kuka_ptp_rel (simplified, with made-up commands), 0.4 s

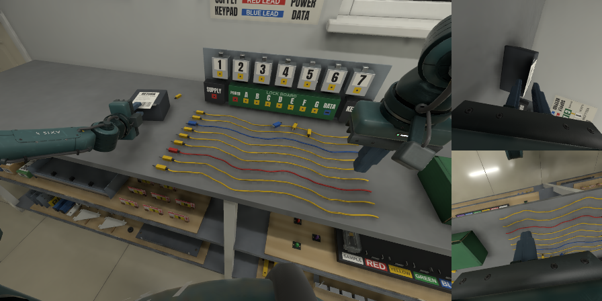R joints 131 39 -120 117 -73 71 -111, 420 -149 179, 19 0 -98, -1 100 0, 0. L joints 76 70 -103 93 -20 -38 26, 619 460 79, 95 21 -22, 21 5 98, 22. Torso joints 255. Base. Head 15 43. Camera 110 21 449, 71 19 -68, 26 -97 0

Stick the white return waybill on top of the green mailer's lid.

L: PTP_REL {A1 0.00, A2 -1.99, A3 0.64, A4 -3.99, A5 0.31, A6 2.14, A7 0.16}
L: GRIP(21.6)
